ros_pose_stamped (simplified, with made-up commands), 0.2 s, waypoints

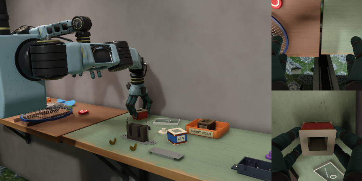R 609 -72 33, 0 0 -100, 97 -25 0, 51, tips 19 -32 130, 19 35 131, -19 35 131, -19 -32 131. L 440 81 226, 0 0 -100, 0 -100 0, 112, tips 19 66 131, 19 -66 131, -19 -66 131, -19 66 131. Base. Camera -332 -894 367, 73 65 -18, 65 -75 -6
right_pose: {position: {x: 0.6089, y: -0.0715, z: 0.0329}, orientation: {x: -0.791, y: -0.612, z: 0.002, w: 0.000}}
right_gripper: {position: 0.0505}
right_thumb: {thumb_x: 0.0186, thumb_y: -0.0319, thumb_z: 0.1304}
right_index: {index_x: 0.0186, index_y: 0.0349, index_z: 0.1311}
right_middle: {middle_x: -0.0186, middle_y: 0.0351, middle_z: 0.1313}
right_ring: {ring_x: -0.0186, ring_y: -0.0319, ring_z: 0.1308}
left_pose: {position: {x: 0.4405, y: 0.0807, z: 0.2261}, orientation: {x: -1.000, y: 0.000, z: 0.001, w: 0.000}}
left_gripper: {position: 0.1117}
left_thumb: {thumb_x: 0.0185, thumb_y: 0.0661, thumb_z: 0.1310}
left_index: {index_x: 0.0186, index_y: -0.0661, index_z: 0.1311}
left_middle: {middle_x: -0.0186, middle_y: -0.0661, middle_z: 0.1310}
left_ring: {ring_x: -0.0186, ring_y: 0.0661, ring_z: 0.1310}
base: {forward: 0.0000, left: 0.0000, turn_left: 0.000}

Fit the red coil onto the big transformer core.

right_pose: {position: {x: 0.6089, y: -0.0714, z: 0.0569}, orientation: {x: -0.790, y: -0.613, z: 0.001, w: 0.000}}
right_gripper: {position: 0.0364}
right_thumb: {thumb_x: 0.0185, thumb_y: -0.0155, thumb_z: 0.1263}
right_index: {index_x: 0.0186, index_y: 0.0080, index_z: 0.1243}
right_middle: {middle_x: -0.0186, middle_y: 0.0091, middle_z: 0.1243}
right_ring: {ring_x: -0.0186, ring_y: -0.0072, ring_z: 0.1240}
left_pose: {position: {x: 0.4403, y: 0.0807, z: 0.2262}, orientation: {x: -1.000, y: 0.000, z: 0.001, w: 0.000}}
base: {forward: -0.0002, left: -0.0004, turn_left: 0.000}
